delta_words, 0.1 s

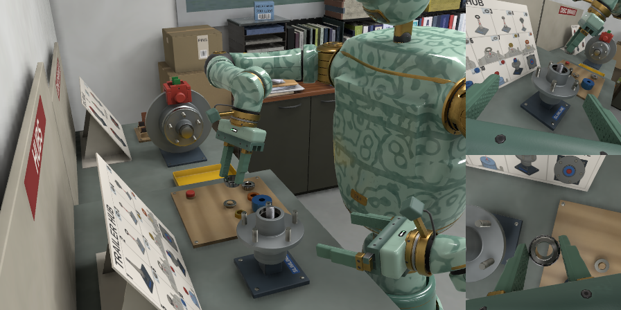R -20 488 943, -25 94 -23, -70 0 72, 40. L 171 461 657, -75 18 64, 65 0 76, 110. Base. Camera 664, -1 42 91, 100 4 0

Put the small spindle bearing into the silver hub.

R right 27 up 22 near 43 ccw 2 close 5 L right 0
